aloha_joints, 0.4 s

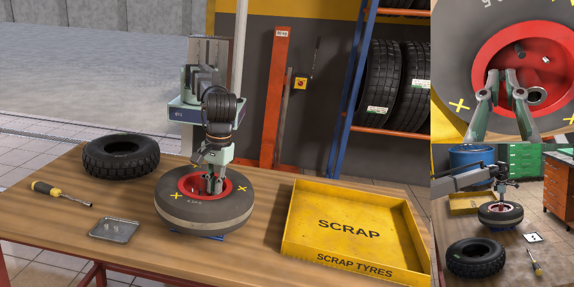R joints -19 97 195 195 -1 -97 37, 848 273 126, 0 -1 -100, -30 -95 1, 9. Torso joints 566. Base. Camera 1614 427 586, -90 -19 -39, -23 97 5
[-0.332, 1.686, 0.195, 0.195, -0.010, -1.689, 0.640, 0.09, 0.566, 0.000, 0.000, 0.000]

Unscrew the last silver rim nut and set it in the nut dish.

[-0.329, 1.686, 0.195, 0.195, 0.001, -1.687, -0.442, 0.00, 0.566, 0.000, 0.000, 0.000]
